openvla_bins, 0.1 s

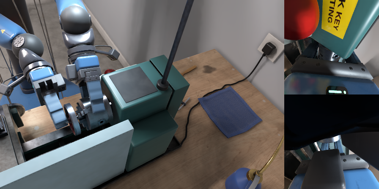R -192 62 540, 48 83 -29, 25 -45 -86, 20. L -120 35 573, 21 98 -1, 41 -10 -91, 81. Camera 682, 14 -62 -78

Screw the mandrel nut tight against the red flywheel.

128 128 128 135 125 132 7 128 128 128 128 128 128 195
